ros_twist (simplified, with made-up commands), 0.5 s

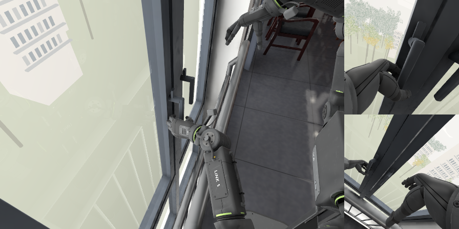R 468 -144 1617, 0 0 -100, 100 0 0, 81, tips 13 -10 103, 18 89 104, 3 90 105, -11 90 102, -24 88 86. L 618 20 1385, 30 -82 -49, -94 -33 -2, 35, tips 12 -16 104, 18 -63 105, 3 -64 105, -11 -63 102, -23 -64 92. Camera 452 501 1957, 26 -63 -74, -93 -36 -2

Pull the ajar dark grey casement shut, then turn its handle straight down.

right_twist: {linear: {x: -0.002, y: -0.002, z: 0.000}, angular: {x: 0.00, y: 0.00, z: 0.00}}
right_gripper: {position: 0.081}
right_thumb: {thumb_x: 0.000, thumb_y: 0.000, thumb_z: 0.000}
right_index: {index_x: 0.000, index_y: 0.000, index_z: 0.000}
right_middle: {middle_x: 0.000, middle_y: 0.000, middle_z: 0.000}
right_ring: {ring_x: 0.000, ring_y: 0.000, ring_z: 0.000}
right_little: {little_x: 0.000, little_y: 0.000, little_z: 0.000}
left_twist: {linear: {x: -0.017, y: 0.050, z: 0.042}, angular: {x: 0.27, y: -0.11, z: 0.07}}
left_gripper: {position: 0.034}
left_thumb: {thumb_x: 0.000, thumb_y: 0.000, thumb_z: 0.000}
left_index: {index_x: 0.000, index_y: 0.000, index_z: 0.000}
left_middle: {middle_x: 0.000, middle_y: 0.007, middle_z: 0.001}
left_ring: {ring_x: 0.000, ring_y: 0.000, ring_z: 0.000}
left_little: {little_x: 0.000, little_y: 0.000, little_z: 0.000}
